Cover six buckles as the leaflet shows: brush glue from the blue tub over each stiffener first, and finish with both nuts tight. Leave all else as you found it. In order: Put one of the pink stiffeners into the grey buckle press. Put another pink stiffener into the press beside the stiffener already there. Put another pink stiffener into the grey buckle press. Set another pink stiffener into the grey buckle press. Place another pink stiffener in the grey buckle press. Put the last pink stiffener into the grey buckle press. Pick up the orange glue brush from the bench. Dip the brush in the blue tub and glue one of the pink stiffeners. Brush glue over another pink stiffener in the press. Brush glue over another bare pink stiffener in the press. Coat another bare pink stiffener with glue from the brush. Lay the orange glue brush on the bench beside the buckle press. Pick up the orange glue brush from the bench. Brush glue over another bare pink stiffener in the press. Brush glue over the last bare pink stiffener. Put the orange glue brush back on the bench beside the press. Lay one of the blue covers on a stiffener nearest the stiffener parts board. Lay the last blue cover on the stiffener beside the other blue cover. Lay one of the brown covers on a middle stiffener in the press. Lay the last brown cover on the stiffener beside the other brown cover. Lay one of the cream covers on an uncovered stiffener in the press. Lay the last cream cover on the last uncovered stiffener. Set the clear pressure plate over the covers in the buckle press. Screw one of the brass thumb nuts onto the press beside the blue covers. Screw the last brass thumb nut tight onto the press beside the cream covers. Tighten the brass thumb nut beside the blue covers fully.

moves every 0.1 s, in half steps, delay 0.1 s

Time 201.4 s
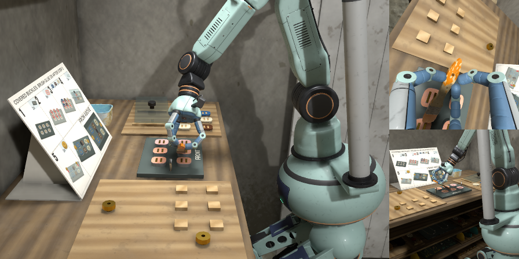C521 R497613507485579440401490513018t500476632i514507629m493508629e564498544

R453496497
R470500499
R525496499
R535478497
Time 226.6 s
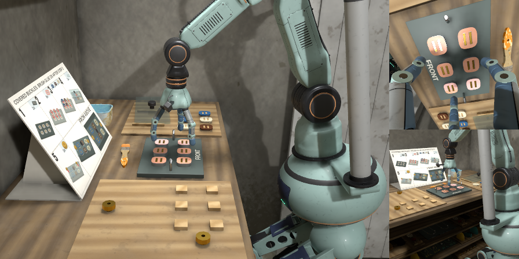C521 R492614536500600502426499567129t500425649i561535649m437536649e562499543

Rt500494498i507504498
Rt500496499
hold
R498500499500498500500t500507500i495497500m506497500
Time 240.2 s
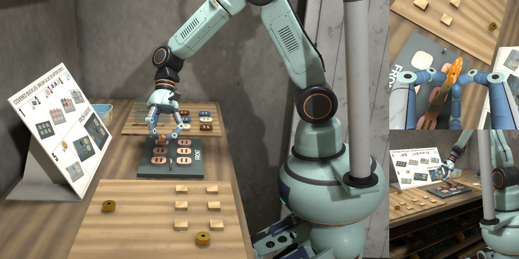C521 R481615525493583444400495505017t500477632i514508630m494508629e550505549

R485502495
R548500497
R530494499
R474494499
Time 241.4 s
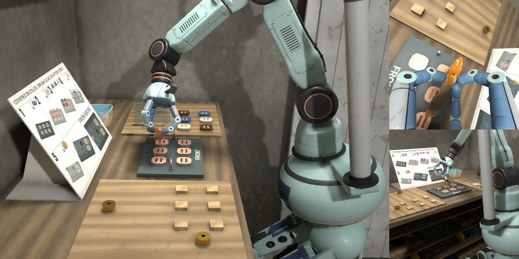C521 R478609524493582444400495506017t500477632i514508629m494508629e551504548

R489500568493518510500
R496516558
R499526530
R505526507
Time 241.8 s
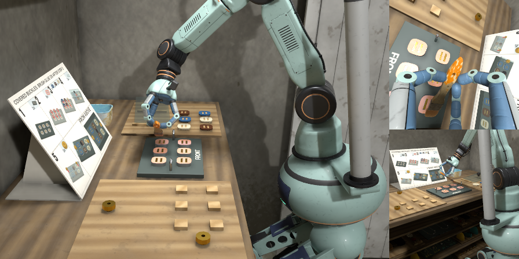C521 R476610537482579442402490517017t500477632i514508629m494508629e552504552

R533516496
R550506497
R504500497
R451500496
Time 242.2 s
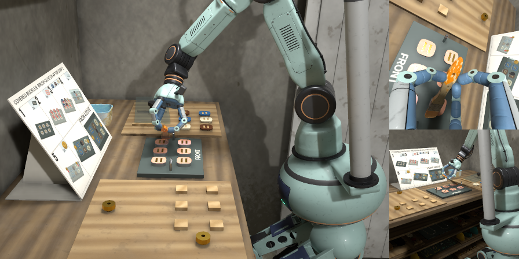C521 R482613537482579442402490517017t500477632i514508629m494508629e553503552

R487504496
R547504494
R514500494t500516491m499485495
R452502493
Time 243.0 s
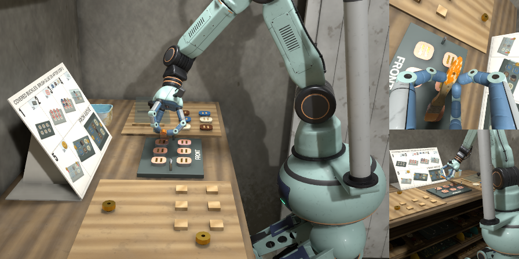C521 R482614534482580442402490517017t500477632i514508630m494508629e553504552

R484506492
R546502491
R517496493
R452498493
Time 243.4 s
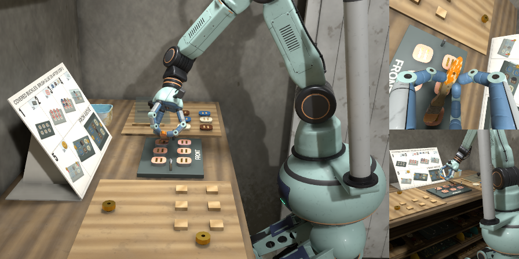C521 R482614532482580442402490517017t500477632i514508630m493508630e553503551

R484504492
R546502493
R517498493
R454500494
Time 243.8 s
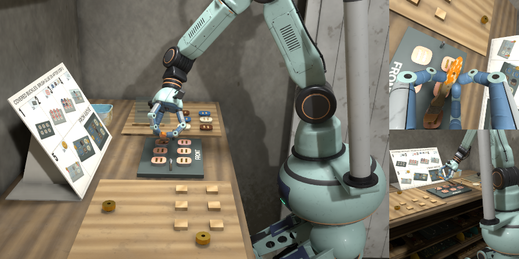C521 R482614530482580442402490516017t500477632i514508630m493508630e553503551

R484504492
R546500493
R515496492
R455500492
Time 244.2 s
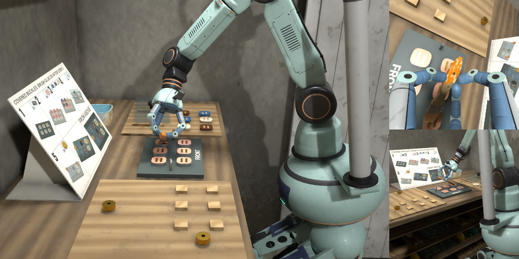C521 R482614529482580442402490516017t500477632i514508630m493508630e553503550

R484504492
R544500492
R515496492
R455498492
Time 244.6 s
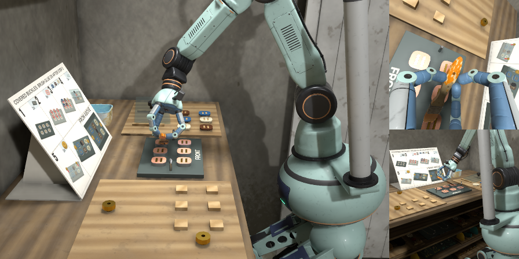C521 R482614527482580442402490516017t500477632i514508630m493508630e553503550

R486502493
R543500494
R513494495
R455496496
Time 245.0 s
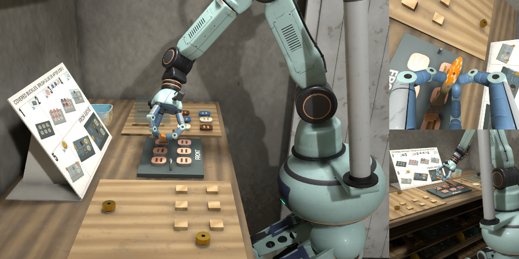C521 R482614525482580442402490516017t500477632i514508630m493508630e554503549

R487502496
R548500497
R530494499
R474494499
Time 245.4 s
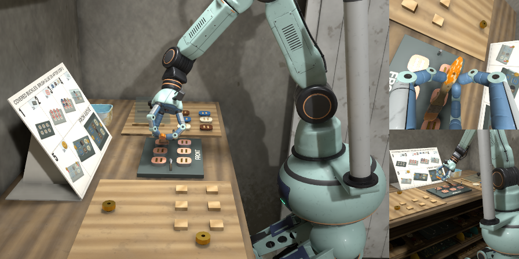C521 R482613524482580442402490516017t500477632i514508630m493508630e554503549

R466484497
R493470497
R508474497
hold
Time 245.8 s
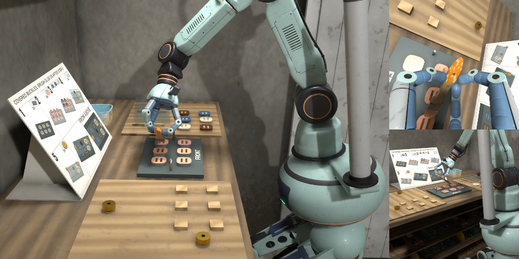C521 R478609524482580442402490516017t500477632i514508630m493508630e554503549

hold
hold
R545496517499502506500
R589494536498504513500
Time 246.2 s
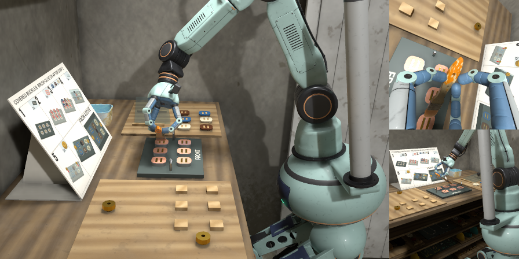C521 R479609524482579442402490517017t500477632i514508630m493508630e555502548

R603502543
R593516538
R566530521
R530534503501500498500
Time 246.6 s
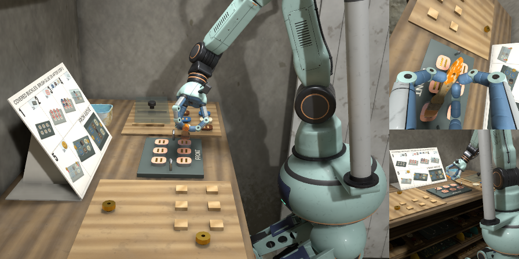C521 R500610532476578442403484519017t500477632i514508630m493508630e569497548

R470524494
R435508493
R486502493i496489494m499485494
R550500493
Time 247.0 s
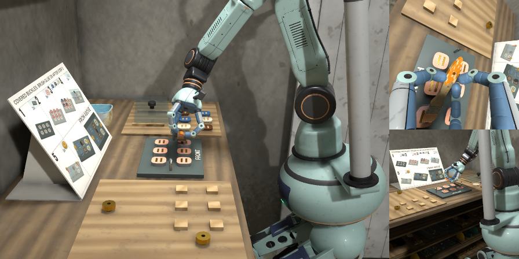C521 R494614531477578442403485518018t500477632i514508630m493508630e563499549

R515498492
R452500493
R485504495
R547500494
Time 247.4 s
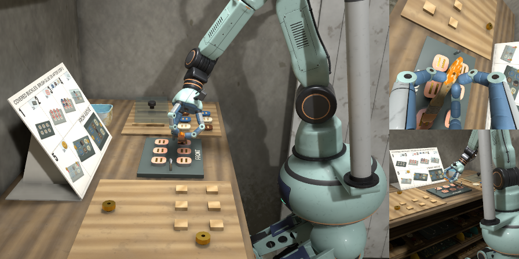C521 R494614530477578442403485518017t500477632i514508630m493508630e563499549

R517496493
R455500492
R486504493
R546500493
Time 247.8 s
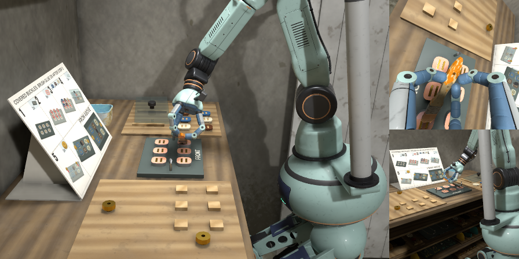C521 R494614528477578442403485518017t500477632i514508630m493508630e564498548

R518498491
R456500490
R484502492
R545500495
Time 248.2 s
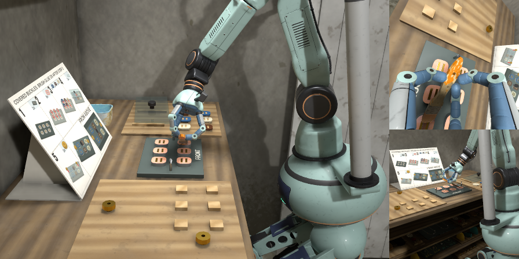C521 R494614526477578442403485518017t500477632i514508630m493508630e564498548

R516496494
R454498494
R483500494
R545498495
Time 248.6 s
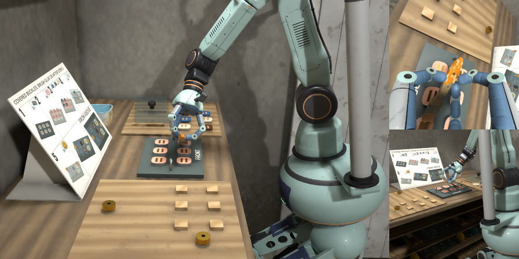C521 R494614525477578442403485518017t500477632i513508630m492508630e565498548

R517494497
R453498497
R470502499
R527496500
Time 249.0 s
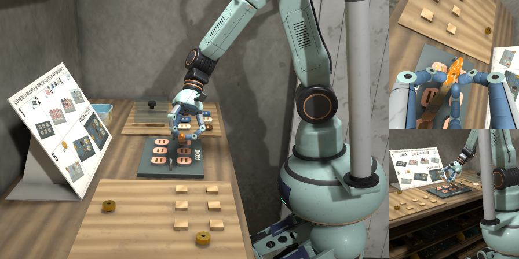C521 R494614524477578442403485518017t500477632i513508630m492508630e565498547

R535478497
R509468495
R493478497
R496490500
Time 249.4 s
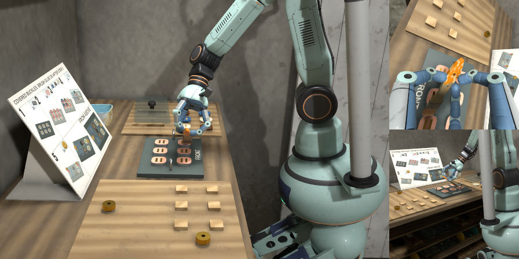C521 R498609524477578442403485519017t500477631i513508630m492508631e570496546

hold
hold
R490484506500502500500
R481472515501508498500i497489493m501486492
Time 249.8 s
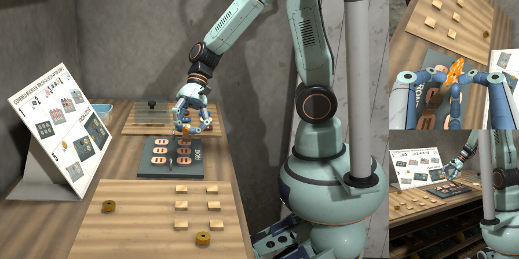C521 R498608524477578442403485519017t500477631i513508630m492508631e571496546

R481482517506532496500
R481498517512560493500
R474510521514572489500
R467516526513572486500
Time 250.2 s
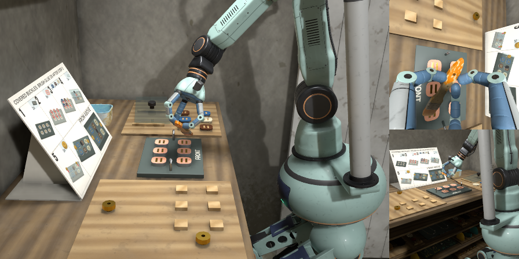C521 R493605528464583456413487547018t500477631i513508630m492508630e577494545

R466516528511564487500
R470514525508556488500
R473514523506552487500
R472514522503552488500
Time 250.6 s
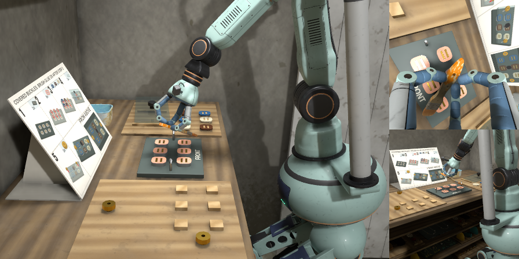C521 R485609535457589481441488580018t500477631i513508630m492508630e577494544

R471512524503554488500
R469514527504556487500
R466516530501562485500
R460516532499570484500
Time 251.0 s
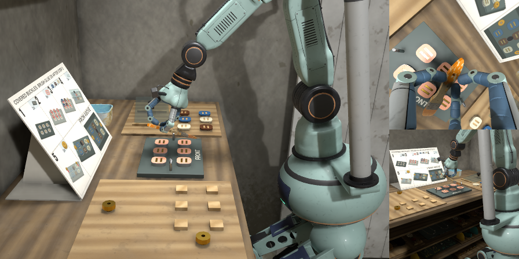C521 R478612540462593500476491597017t500477631i513508630m492508630e570496544

R457516535497574483500
R456518536494576484500
R456518536492576485500
R457518535489574486500
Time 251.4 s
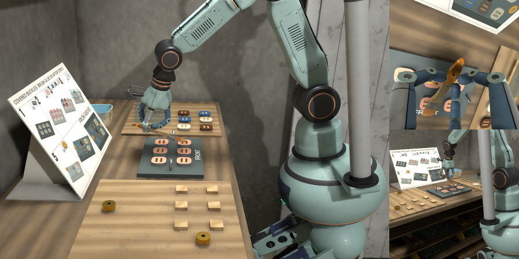C521 R469616548478597513530494595017t500477631i513508630m492508630e555502543

R457518535488572488500
R457518535487572489500
R458518535484574492500
R461518535483572494500
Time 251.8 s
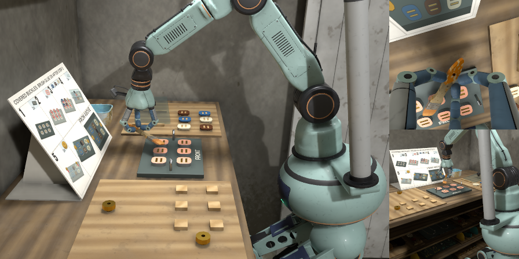C521 R460620556495599511576497565017t500477631i513508630m492508630e540511546

R466520530484566497500
R473528523487556500500
R481546515493532501500
R489558510
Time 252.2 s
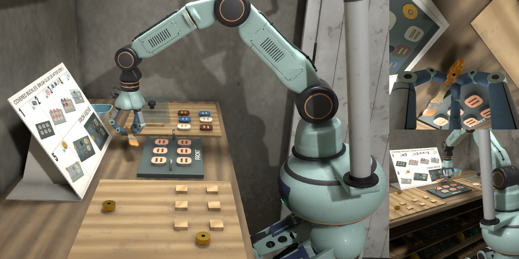C521 R454626562500600501597500525018t500477631i513508630m492508630e531520551

R494554504
R497536501
R500518500
hold
